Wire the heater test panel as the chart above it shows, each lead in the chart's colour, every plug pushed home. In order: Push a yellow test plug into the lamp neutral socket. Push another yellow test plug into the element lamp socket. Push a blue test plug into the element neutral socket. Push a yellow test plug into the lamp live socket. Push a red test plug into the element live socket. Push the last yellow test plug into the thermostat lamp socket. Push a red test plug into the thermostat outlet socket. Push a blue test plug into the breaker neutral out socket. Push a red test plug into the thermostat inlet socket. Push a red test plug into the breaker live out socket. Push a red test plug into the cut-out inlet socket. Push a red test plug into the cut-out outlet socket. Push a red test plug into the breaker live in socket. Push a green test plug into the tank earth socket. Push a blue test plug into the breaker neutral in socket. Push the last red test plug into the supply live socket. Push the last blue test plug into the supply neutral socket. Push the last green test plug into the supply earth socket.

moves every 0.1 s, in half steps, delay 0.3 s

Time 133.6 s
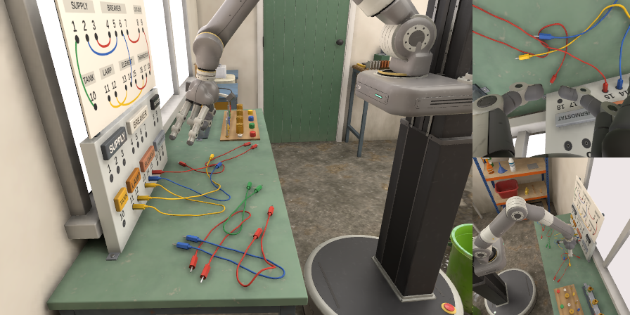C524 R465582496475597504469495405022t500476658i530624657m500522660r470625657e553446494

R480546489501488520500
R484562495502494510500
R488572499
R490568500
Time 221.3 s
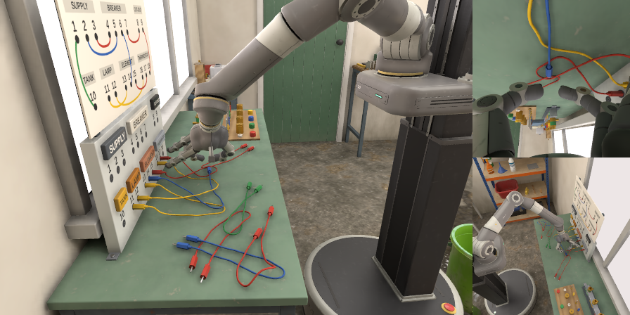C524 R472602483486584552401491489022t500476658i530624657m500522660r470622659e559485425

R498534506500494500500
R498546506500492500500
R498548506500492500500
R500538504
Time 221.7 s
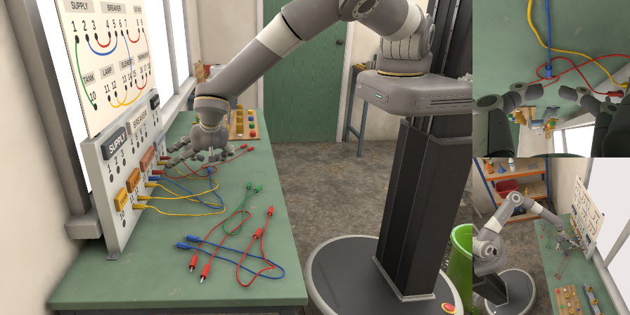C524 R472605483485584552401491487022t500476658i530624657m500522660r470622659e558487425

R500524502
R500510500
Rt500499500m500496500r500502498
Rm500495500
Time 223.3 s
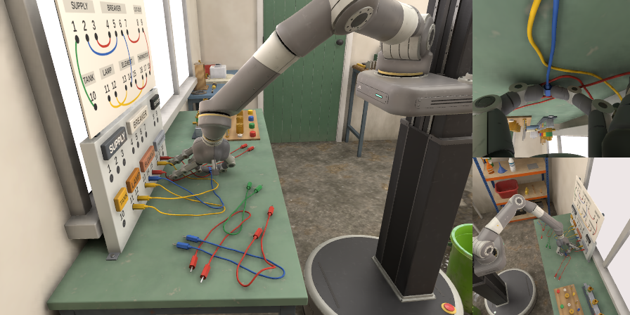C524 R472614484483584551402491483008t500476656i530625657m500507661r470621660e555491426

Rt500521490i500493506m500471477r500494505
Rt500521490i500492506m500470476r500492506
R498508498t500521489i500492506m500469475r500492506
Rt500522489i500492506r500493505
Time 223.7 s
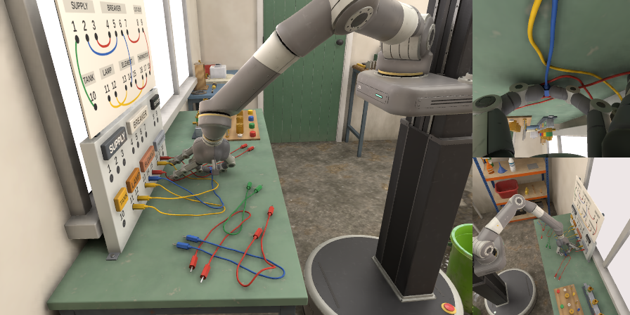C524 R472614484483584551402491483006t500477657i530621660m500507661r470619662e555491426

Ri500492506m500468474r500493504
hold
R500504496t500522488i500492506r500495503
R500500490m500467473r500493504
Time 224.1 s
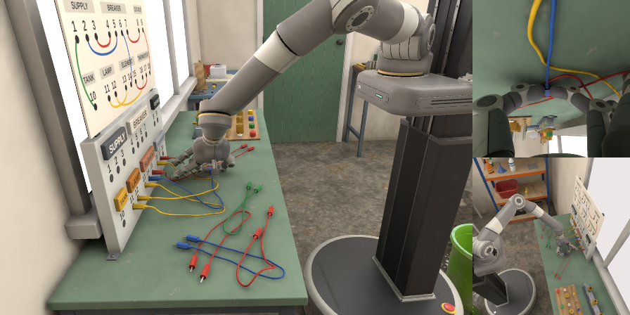C524 R472613484483584551402490483005t500478657i530618663m500507662r470611668e555491426

R503494482i500492505m500466472r500493504
R507484474t500522487i500492505
R511466476i500492505r500497502
R511452482i500492505m500465471r500497501
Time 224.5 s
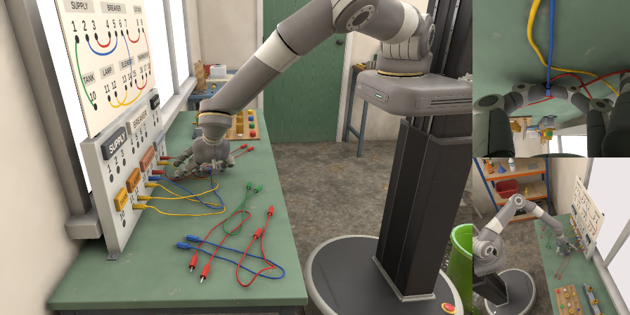C524 R472613483482584551402489484005t500480658i530614666m500508663r470603673e556490425

R513450487i500492505r500498500
R510460490t500522486i500492504r500499500
R504478494m500465470r500497501
R502494500
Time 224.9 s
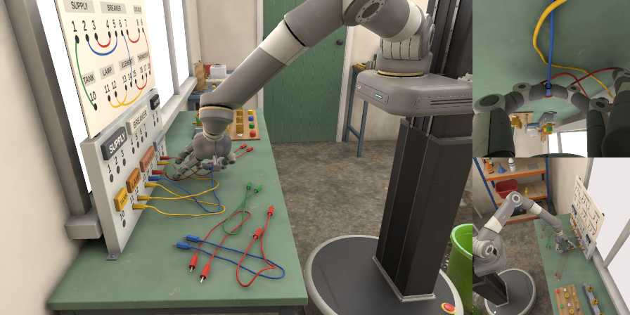C524 R474605478483584551402490483005t500480659i530604672m500508664r470598675e561484423

Ri500496501
hold
R500498500
R500494500
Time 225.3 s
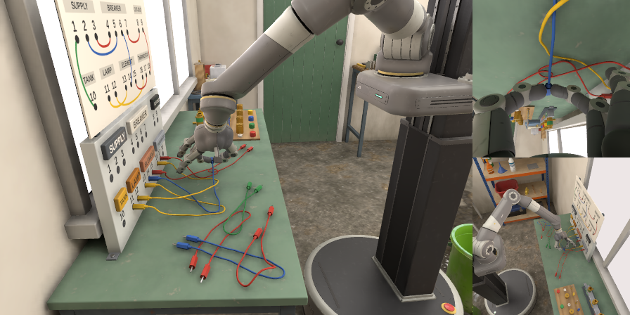C524 R475601477483584551402491483005t500481659i530597675m500508664r470595676e563482423

R500484500e506494498
R498468500500498498500e510484500
R494452500500494498500
R486438499500484498500
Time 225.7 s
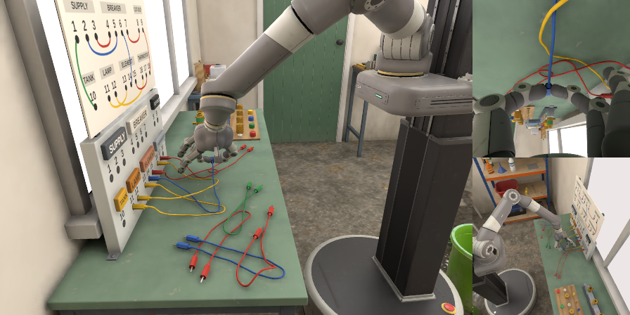C524 R475600477483584551402491483004t500481659i530594676m500508664r470594676e563481422

R478428499502474496500
R472434491502462494500
R467448481502450494500
R467466471502442494500
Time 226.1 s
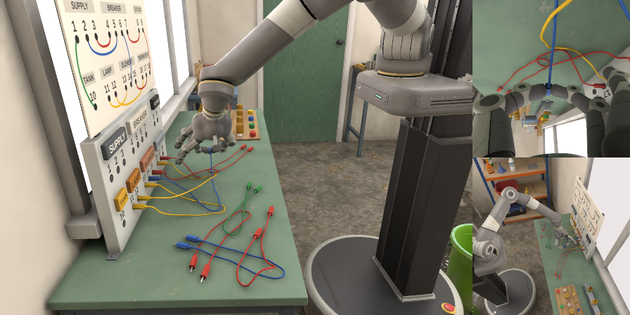C524 R473588477480585549404492474004t500481659i530594676m500508664r470594676e566471425

R470482465502438496500
R472490459502438498500
R474492457502438498500
R474490457502438498500
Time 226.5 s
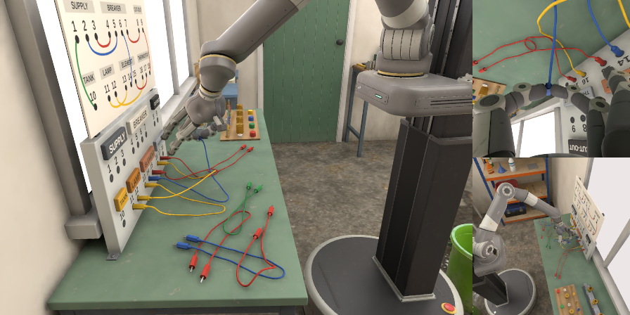C524 R466578472466585540421497439004t500481659i530594676m500509664r470594676e568459434

R476490461502438498500
R476486463502440498500
R472484465504446498500
R463484470502456498500
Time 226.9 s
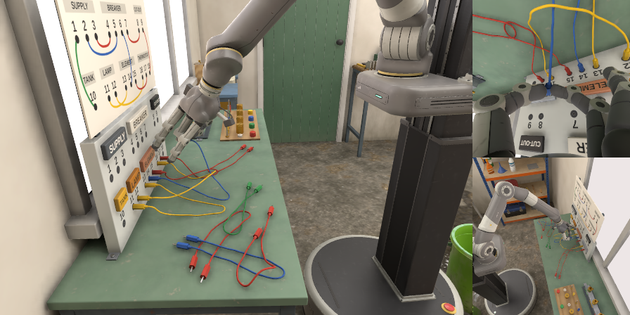C524 R459576462452585522459500409004t500481659i530594676m500509664r470594676e565451446

R457486478500468498500
R456488490500482500500
R460494496500490500500
R470498497
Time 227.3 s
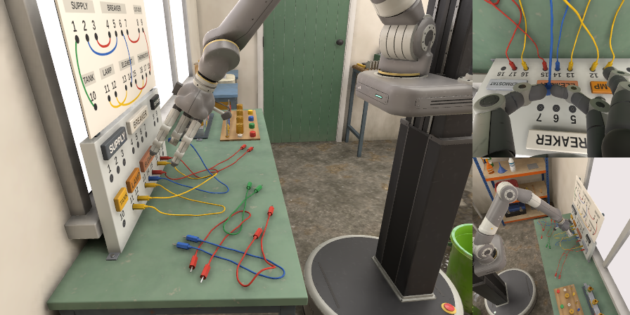C524 R452573454448585506496504400004t500481659i530594676m500509664r470594676e559448461

R482498501
R494500502
hold
hold
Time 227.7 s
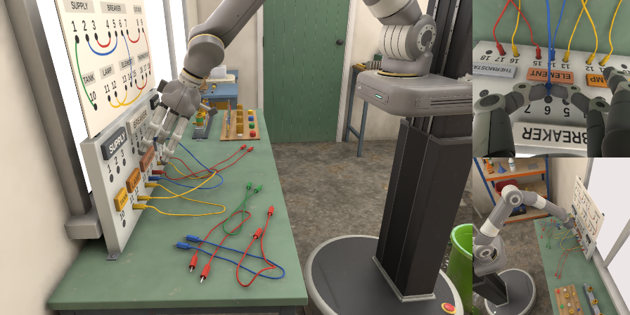C524 R444572453448586502503504400004t500481659i530594676m500509664r470594676e555450464

hold
R498498502498498502500
R494498502498494504500
R490496502500492504500
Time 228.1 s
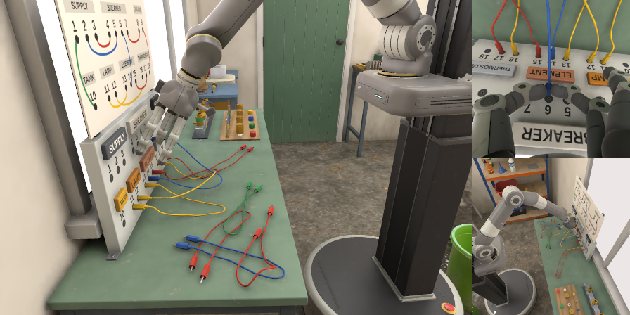C524 R443572453448586502502504400004t500481659i530594676m500509664r470594676e555450464

R490496500500492502500
R490498500
R490500502
R492502502
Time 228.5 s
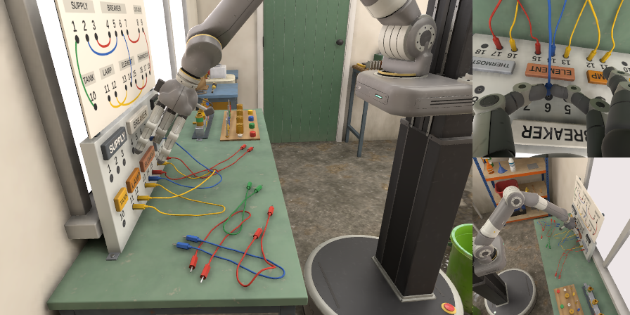C524 R442571453446584499507503400004t500481659i530594676m500509664r470594676e554450468

R492500500
R490498502
R490500502
R490498502
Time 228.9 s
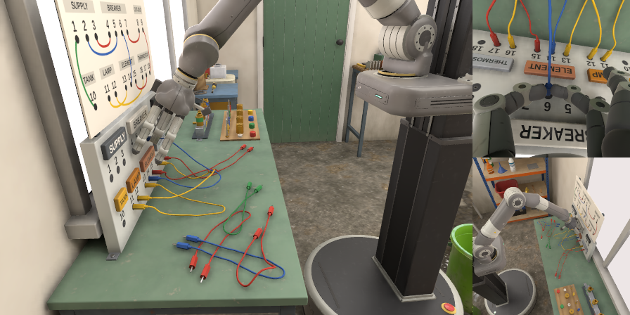C524 R440571453446584499508503400005t500481659i530594676m500509664r470594676e553451468

R490498502
R488498501500500502500
R486498499
R484496499
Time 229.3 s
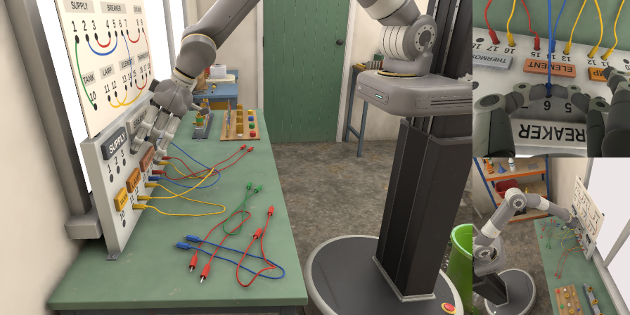C524 R439571453447584498509503400005t500481659i530594676m500509664r470595676e552452469

R482496499
R482496499
hold
hold
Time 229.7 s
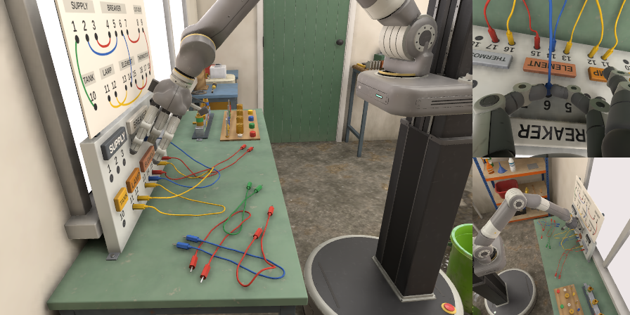C524 R438571453446584498510504401005t500481659i530594676m500509664r470594676e551452470

R492498500498502500500t500515492m500475482
R498500502t500504498m500493496
R500500502500502502500t500499500m500501500
R502500500t500497500m500502500
R512504501t500496500m500504500
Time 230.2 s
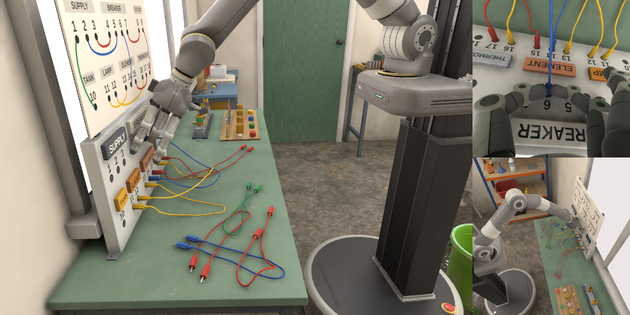C524 R438571453447585497511503401005t500481659i530594676m500509664r470594676e551452471

R522508501t500494500i500504498m500507499r500504498
R524512501i500515493m500512497r500516491
R518512499t500500499i500522488m500508497r500517491
R508508498t500504499i500520488m500503497r500516490
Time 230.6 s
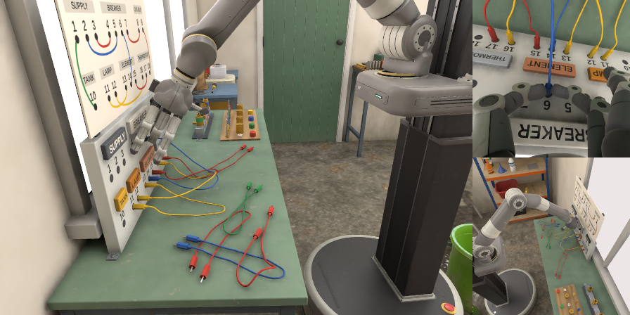C524 R440572453446584497510504401010t500478659i530594676m500511664r470594676e553451469

R502504500i500515489r500514490
Ri500510492r500513490
Rt500505500i500507494m500495500r500511492
Rm500495500
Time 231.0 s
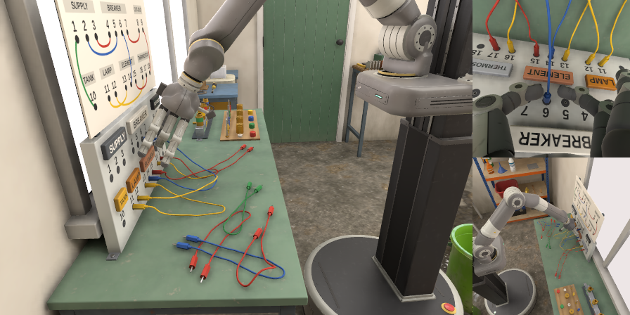C524 R443574453446584497510503401019t500477658i530616664m500520661r470612667e554450468

Rt500504500m500495500
Rt500504500m500497500
Rt500503498i500498502m500493496r500498501
Rt500502500i500501500m500499500r500499500
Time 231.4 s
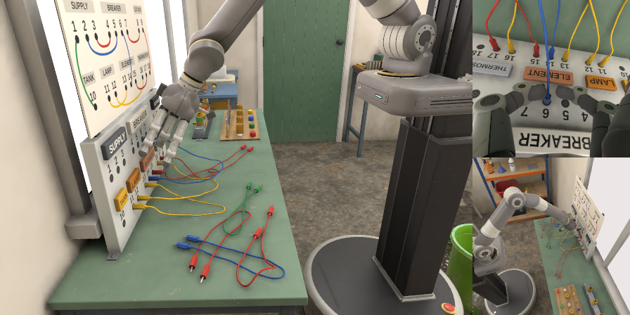C524 R443574453446584497510503401010t500482658i530624657m500515660r470625657e554450468

Rt500503498i500498501m500494497r500499501
R494498500t500507496i500495504m500489494r500495505
R488498499t500503500i500501499m500498501r500501499
R484498501t500500501m500501502
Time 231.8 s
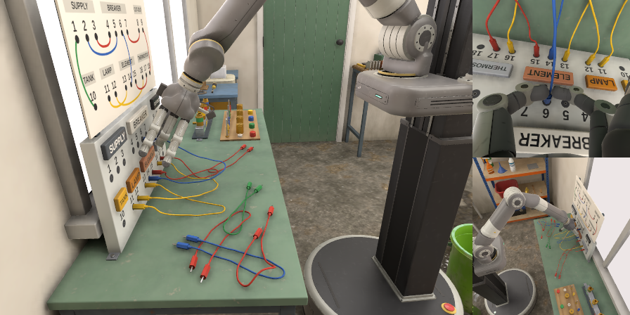C524 R443574453446584497510503401003t500485657i530625657m500511659r470623658e553450468

R482498501500500502500t500504499i500505495m500493498r500501499
R480500501t500511494i500499501m500482489r500499501
R478500499i500495504m500481488r500497502
R478500499t500512493i500496503m500481488r500496503
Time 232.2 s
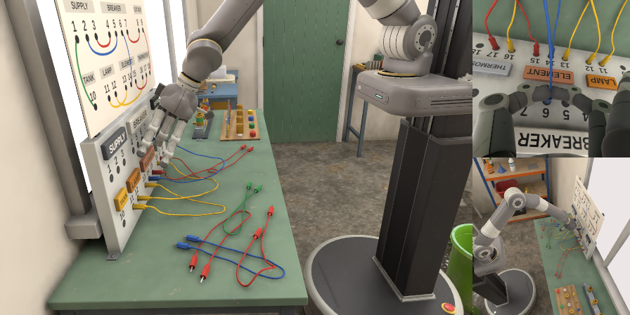C524 R441573453446584498510504401000t500487657i530621660m500510659r470620661e552452469

R474496499i500496503r500496503
Ri500495504m500481489r500498501
Rt500512494i500494504m500480488
Rm500479488r500501499
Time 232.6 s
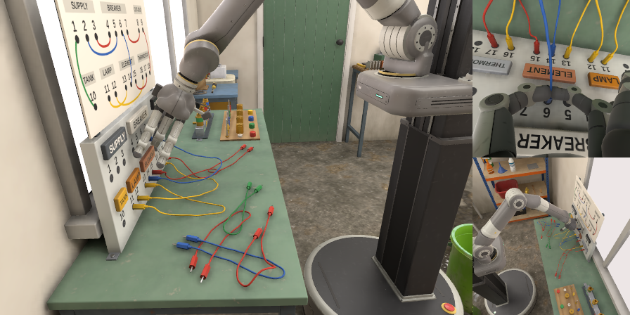C524 R440574453446584498510504401000t500488655i530616664m500508657r470613666e551453469

hold
Ri500498501r500505496
R478494499t500507496i500503498m500486492
R482494499t500496501i500510492m500502500r500512491
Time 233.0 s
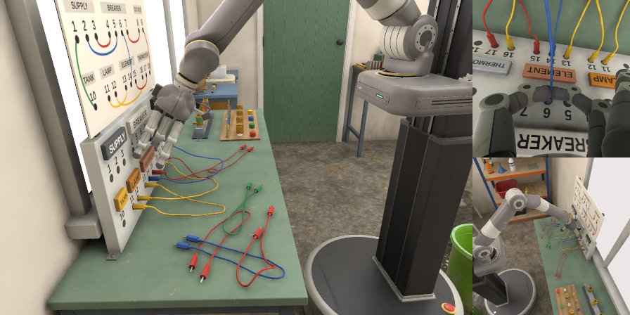C524 R440574453446584498510504401000t500488655i530610669m500508657r470607671e551453469

R490494498t500489503i500514489m500512503
R500494498t500488503i500513490m500514503r500511492
R514490501t500488504m500514503
R528484503t500489503m500506501r500505496
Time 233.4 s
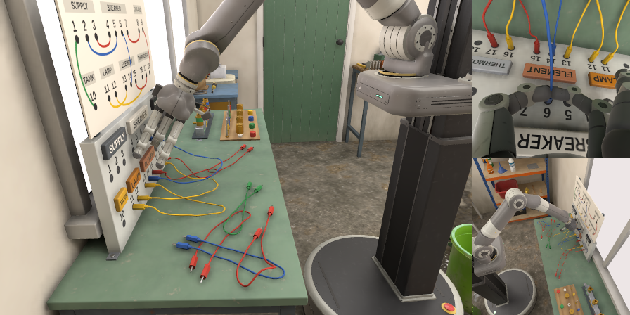C524 R440574453445584498510504401000t500487655i530614665m500509657r470610669e552452469

R540472502498504498500t500497501r500505496
R544460502498510498500m500499500r500505495
R546452506500520500500t500502499r500505495
R546448512500530500500r500505496
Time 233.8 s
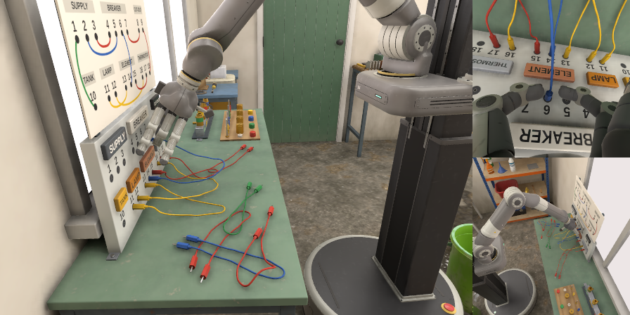C524 R444571454445584498509503401025t500474658i530625657m500523660r470619662e556447468

R543450518498544498500r500503497
R541454526496556498500t500501500r500505496
R542468538498562500500r500502498
R546484552498564500500
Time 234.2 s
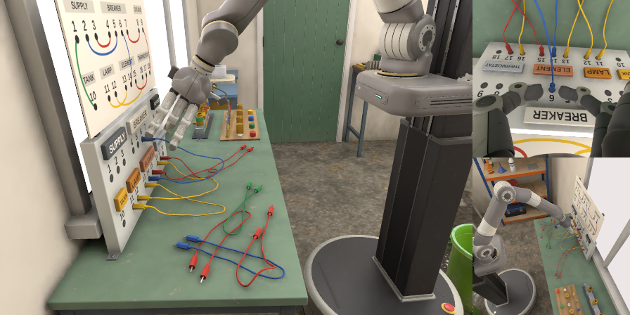C524 R454560455445584506491502400023t500475658i530625657m500522660r470622660e569440459

R549502568498564500500
R552518584500564500500
R556532595500564500500
R558538597500564500500
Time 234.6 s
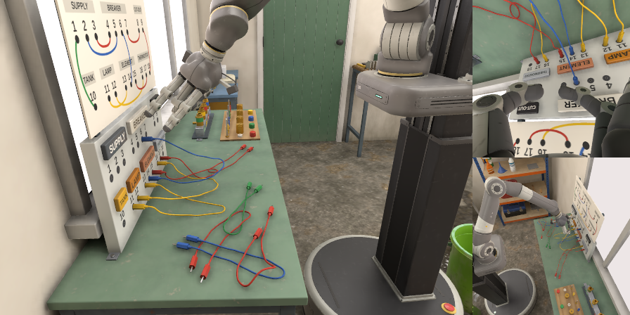C524 R464555465453584527448498415022t500476658i530625657m500522660r470624657e578440448

R558542599500564500500
R556544597500564500500
R556554589500564502500
R554566580500562502500
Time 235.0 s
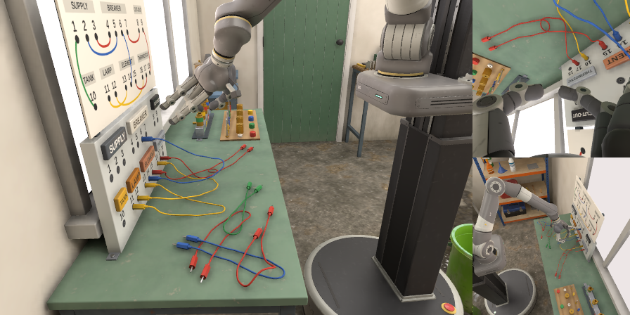C524 R477562486471585544414497449022t500476658i530625657m500522660r470625657e576446441

R553576576500562502500
R551582570500562502500
R547586564500556502500
R542586556500548502500
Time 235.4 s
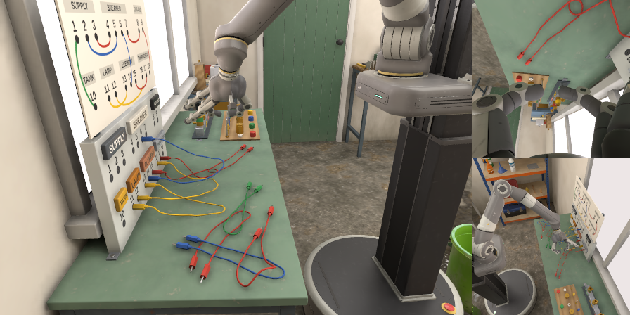C524 R491575505494585553400495496022t500476658i530625657m500522660r470625657e565457438

R532576541500536502500
R523562531500524502500
R513542517498512500500
R506526508498504500500
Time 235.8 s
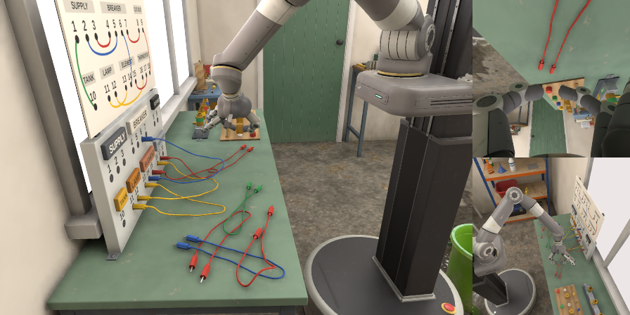C524 R501594519514584552407493537022t500476658i530625657m500522660r470625657e552472441

R502512502
hold
hold
hold
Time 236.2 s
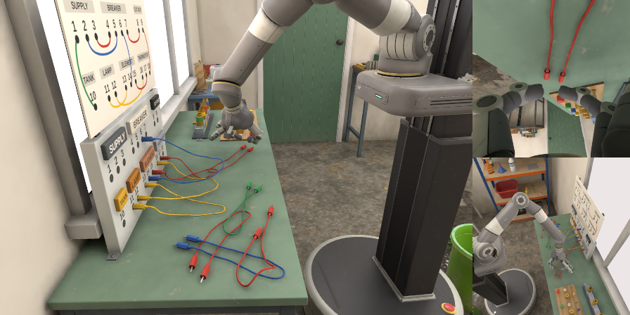C524 R504602522519585550411493545022t500476658i530625657m500522660r470625657e548477443

R506518508500502500500
R511536517500504500500
R513546521500504500500e482534503
R511546517
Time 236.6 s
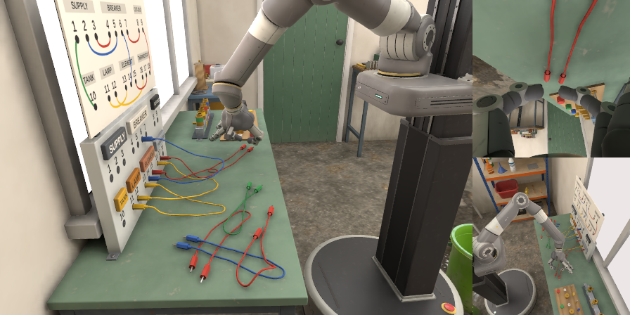C524 R504603522518585550411493545022t500476658i530625657m500522660r470625657e547477443

R507536512
R504524508
R502512504
Rt500503501m500496500
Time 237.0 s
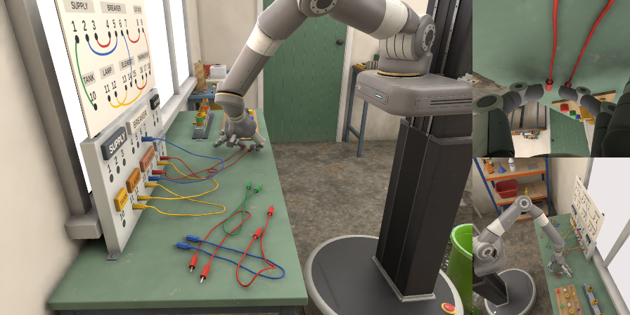C524 R507613526520585549412493547022t500476658i530625657m500522660r470625657e543484444

Rt500503501m500495500
Rm500495500
Rt500503501m500495500
Rm500495500
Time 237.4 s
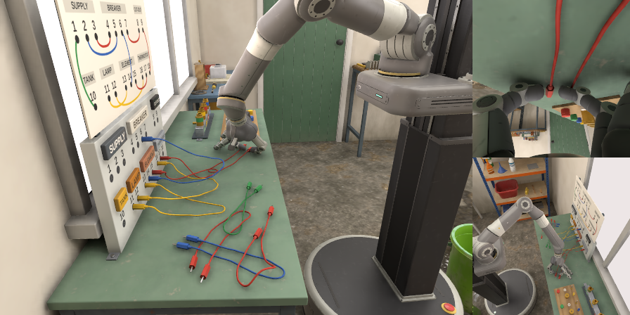C524 R507614527519585549412493547019t500478657i530626656m500520660r470625657e543485445

Rt500503501m500495500
Rt500503501m500495500
Rt500503501m500495500
Rt500498501m500499500
